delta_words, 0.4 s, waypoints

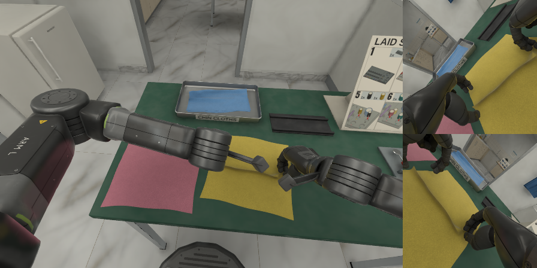R 247 503 255, 6 100 5, -13 -4 99, 0, tips 17 41 123, 25 55 125, 8 55 125, -10 43 56, -22 42 51. L 45 482 293, -8 100 3, -32 0 -95, 51, tips 15 -13 124, 24 -79 125, 6 -80 125, -10 -41 66, -21 -39 60. Base. Head 6 49. Camera 517, 0 78 62, 100 1 0

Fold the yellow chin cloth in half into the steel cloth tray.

R down 2 near 1 tipaway 0t503530484i496484493m497484492r499500501l501499500 L right 2 up 1 away 3 tipaway 0 open 1t500500500i500500499m500500500r500500500l500500500 B500500500 E501500
